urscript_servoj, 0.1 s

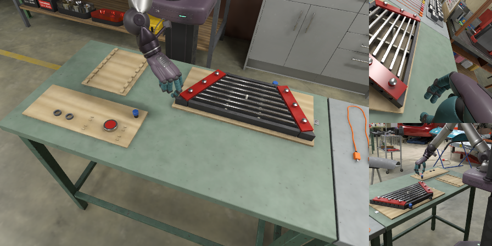R joints -12 42 -5 97 -117 -40 69, 545 181 969, 0 0 -100, 34 94 0, 24, tips 16 27 124, 24 66 126, 6 67 126, -10 40 66, -21 39 59. Torso joints 762. Base. Camera 1105 404 1525, -61 -18 -77, -33 94 4
servoj([-0.2063, 0.7271, -0.0794, 1.6912, -2.0497, -0.7027, 1.2087])
rq_move(190)
set_thumb([0.016, 0.027, 0.124])
set_index([0.024, 0.066, 0.126])
set_middle([0.006, 0.067, 0.126])
set_ring([-0.010, 0.040, 0.066])
set_little([-0.021, 0.039, 0.059])
set_torso([0.762])
set_base([0.000, 0.000, 0.0000])

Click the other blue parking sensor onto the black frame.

servoj([-0.1366, 0.7799, -0.1420, 1.5917, -2.0640, -0.7592, 1.2469])
rq_move(192)
set_thumb([0.016, 0.026, 0.124])
